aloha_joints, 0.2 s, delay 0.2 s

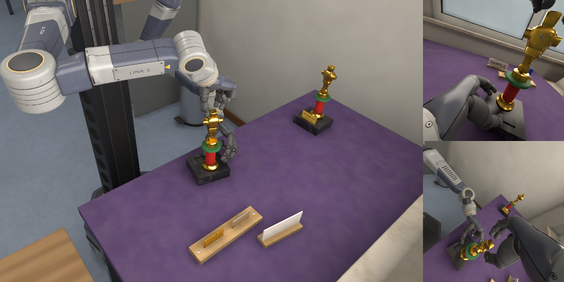R joints 32 83 -87 91 105 -63 -39, 440 -5 257, 0 0 -100, -5 100 0, 37, tips 15 20 124, 24 72 125, 6 73 125, -10 41 66, -21 39 60. L joints 29 -20 -25 91 67 -34 -25, 428 33 50, 25 -79 -56, -97 -23 -12, 52, tips 15 -13 124, 24 -80 126, 6 -81 125, -10 -40 66, -21 -39 60. Torso joints 666. Base. Camera 910 -579 774, -48 59 -65, 75 66 5
[0.511, -0.349, -0.430, 1.591, 1.162, -0.591, -0.445, 0.54, 0.015, -0.013, 0.124, 0.024, -0.080, 0.126, 0.006, -0.081, 0.125, -0.010, -0.040, 0.066, -0.021, -0.039, 0.060, 0.554, 1.445, -1.525, 1.593, 1.831, -1.093, -0.675, 0.39, 0.015, 0.020, 0.124, 0.024, 0.072, 0.125, 0.006, 0.073, 0.125, -0.010, 0.041, 0.066, -0.021, 0.039, 0.060, 0.666, 0.000, 0.000, 0.000]

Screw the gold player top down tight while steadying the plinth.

[0.510, -0.352, -0.431, 1.596, 1.161, -0.589, -0.446, 0.57, 0.011, -0.011, 0.124, 0.024, -0.080, 0.126, 0.006, -0.080, 0.126, -0.010, -0.040, 0.067, -0.021, -0.039, 0.060, 0.274, 1.429, -1.438, 1.176, 2.034, -1.615, -1.519, 0.39, 0.014, 0.021, 0.124, 0.024, 0.072, 0.125, 0.006, 0.072, 0.125, -0.010, 0.041, 0.066, -0.021, 0.039, 0.060, 0.664, 0.000, 0.000, 0.000]
